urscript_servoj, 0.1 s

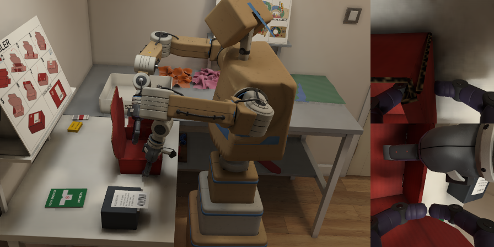R joints 97 6 -96 90 -45 3 78, 404 97 922, 8 62 -78, -16 78 61, 1, tips 0 -14 130, 0 4 130. L joints 104 9 -120 116 -60 -18 104, 369 116 807, 28 -7 -96, 0 100 -7, 4, tips 0 9 128, 0 -12 129. Torso joints 446. Base. Camera 297 1190 1680, -6 -85 -52, -100 3 6
servoj([1.6883, 0.1127, -1.6811, 1.5675, -0.7910, 0.0536, 1.3693]) # right
rq_move(253) # right
set_thumb([0.000, -0.014, 0.130]) # right
set_index([0.000, 0.004, 0.130]) # right
servoj([1.8177, 0.1621, -2.0992, 2.0294, -1.0401, -0.3148, 1.8112]) # left
rq_move(246) # left
set_thumb([0.000, 0.009, 0.128]) # left
set_index([0.000, -0.012, 0.129]) # left
set_torso([0.446])
set_base([0.000, 0.000, 0.0000])

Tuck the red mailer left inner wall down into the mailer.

servoj([1.6211, 0.0553, -1.6997, 1.4589, -0.6503, 0.0708, 1.2302]) # right
rq_move(255) # right
set_thumb([0.000, -0.009, 0.130]) # right
servoj([1.8207, 0.1642, -2.0969, 2.0312, -1.0394, -0.3118, 1.8116]) # left
rq_move(255) # left
set_thumb([0.000, -0.004, 0.120]) # left
set_index([0.000, 0.006, 0.118]) # left
set_torso([0.444])
set_base([0.000, 0.000, 0.0001])
